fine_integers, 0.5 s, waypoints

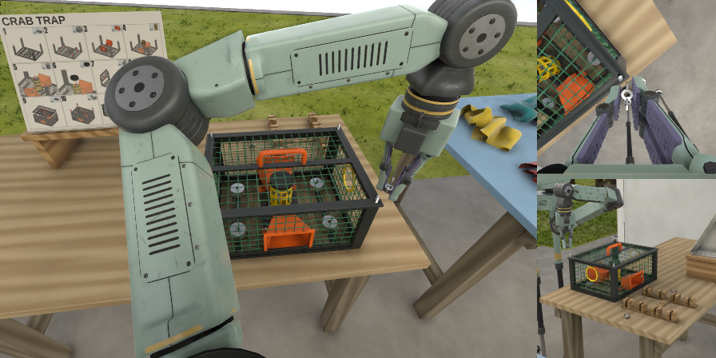R 439 -365 227, 0 0 -100, -86 -52 0, 13. Base. Head -24 44. Camera 231 -33 551, 66 -29 -69, -41 -91 0
43861,-36484,22736,27347,-15439,24,1348,0,0,0,-4197,7658

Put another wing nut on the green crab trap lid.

45152,-36602,20627,27343,-15439,29,47,2,1,0,-4215,7657
